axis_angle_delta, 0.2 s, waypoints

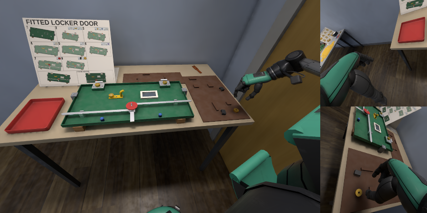R 332 -645 107, 0 0 -100, 75 66 0, 23, tips 15 20 124, 15 73 125, 6 44 74, -10 40 66, -21 40 59. L 399 399 260, 1 -1 -100, -94 -34 -1, 96, tips 15 12 123, 21 -106 124, 4 -106 125, -13 -107 122, -28 -104 102. Base. Head -30 40. Camera 118 -42 498, 60 -38 -70, -49 -87 5

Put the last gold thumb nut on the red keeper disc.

right position: -0.7 -1.5 -3.6; rotation: 0.00 0.00 -1.00 2.0; gripper: 2.3; thumb: 0.0 0.0 0.0; index: 0.0 0.0 0.0; middle: 0.1 0.0 0.0; ring: 0.0 0.0 0.0; little: -0.1 0.0 -0.1
left position: 0.0 0.0 0.0
head: 0.1 -0.1
